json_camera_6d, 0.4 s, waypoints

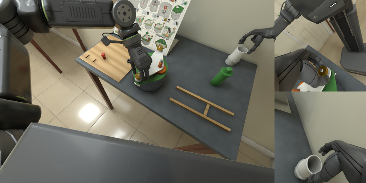R 554 -228 563, 0 49 87, -3 -87 49, 63, tips 13 2 104, 20 77 106, 5 77 105, -9 33 55, -18 33 50. L 5 -65 441, 0 49 87, -60 -69 39, 31, tips 16 -18 104, 19 -62 105, 4 -61 105, -8 -34 49, -18 -34 44. Base. Head 10 60. Camera 486, 0 -50 -87
{"right": {"position": [0.554, -0.228, 0.563], "rotation": [-1.000, 0.026, -0.011, -0.028, -0.869, 0.494], "gripper": 0.063, "thumb": [0.013, 0.002, 0.104], "index": [0.020, 0.077, 0.106], "middle": [0.005, 0.077, 0.105], "ring": [-0.009, 0.033, 0.055], "little": [-0.018, 0.033, 0.050]}, "left": {"position": [0.005, -0.065, 0.441], "rotation": [-0.797, 0.525, -0.299, -0.604, -0.694, 0.391], "gripper": 0.031, "thumb": [0.016, -0.018, 0.104], "index": [0.019, -0.062, 0.105], "middle": [0.004, -0.061, 0.105], "ring": [-0.008, -0.034, 0.049], "little": [-0.018, -0.034, 0.044]}, "base": [0.000, 0.000, 0.000], "head": [0.176, 1.047]}

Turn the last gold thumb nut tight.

{"right": {"position": [0.553, -0.228, 0.562], "rotation": [-1.000, 0.026, -0.010, -0.028, -0.869, 0.494], "gripper": 0.063, "thumb": [0.013, 0.002, 0.104], "index": [0.021, 0.077, 0.105], "middle": [0.005, 0.077, 0.105], "ring": [-0.009, 0.033, 0.055], "little": [-0.017, 0.033, 0.050]}, "left": {"position": [0.003, -0.063, 0.442], "rotation": [-0.060, 0.869, -0.492, -0.998, -0.051, 0.031], "gripper": 0.033, "thumb": [0.013, -0.017, 0.104], "index": [0.020, -0.062, 0.105], "middle": [0.005, -0.062, 0.105], "ring": [-0.008, -0.035, 0.053], "little": [-0.018, -0.033, 0.047]}, "base": [0.000, 0.000, 0.000], "head": [0.176, 1.047]}
